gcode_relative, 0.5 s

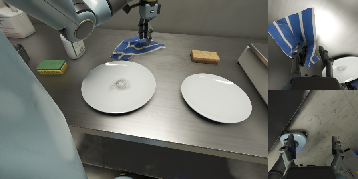R 486 -405 839, 0 0 -100, 0 -100 0, 104. L 492 499 969, -1 0 -100, -25 -97 0, 38. Camera 117 65 1240, 39 55 -73, 82 -58 0

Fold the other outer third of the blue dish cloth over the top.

T2 G91 G1 X0.0 Y0.3 Z-54.5 A0.1 B0.0 C0.0 S37.7
